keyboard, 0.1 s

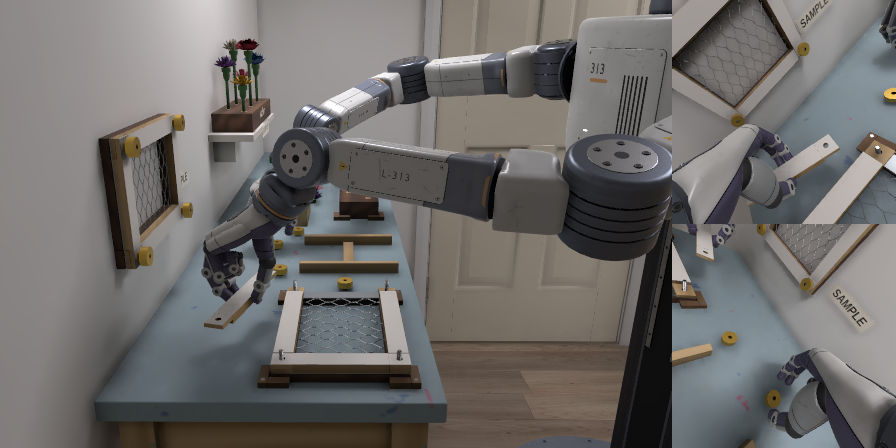R -122 362 1030, 0 100 0, -87 0 -49, 42, tips 15 18 124, 24 75 126, 7 76 126, -10 40 66, -22 39 60. L -127 328 685, -1 100 0, 96 1 -27, 21, tips 15 -28 124, 24 -64 125, 7 -64 125, -10 -41 57, -22 -42 51. Base. Camera 399, 0 32 95, 100 0 0

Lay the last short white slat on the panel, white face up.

L> d12 w10 e7 x15
